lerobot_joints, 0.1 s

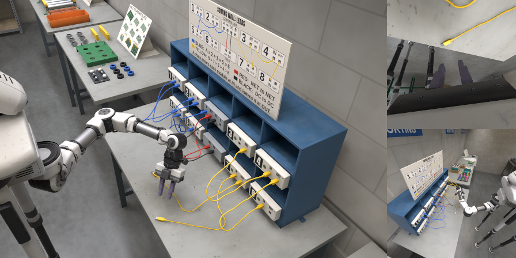R joints -43 89 86 108 -120 -90 81, 620 -150 137, -41 -28 -87, 55 -83 0, 32. Torso joints 606. Base. Camera 279 -976 1173, 39 68 -62, 87 -50 0
{"j1.pos": -43.2, "j2.pos": 89.0, "j3.pos": 85.5, "j4.pos": 108.0, "j5.pos": -119.5, "j6.pos": -89.6, "j7.pos": 80.6, "grip.pos": 29, "t1.pos": 605.6, "forward.pos": 0.0, "left.pos": 0.0, "turn_left.pos": 0.0}

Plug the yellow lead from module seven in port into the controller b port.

{"j1.pos": -37.4, "j2.pos": 88.7, "j3.pos": 86.1, "j4.pos": 104.9, "j5.pos": -119.3, "j6.pos": -97.3, "j7.pos": 95.0, "grip.pos": 29, "t1.pos": 600.8, "forward.pos": 0.1, "left.pos": 0.0, "turn_left.pos": 0.0}
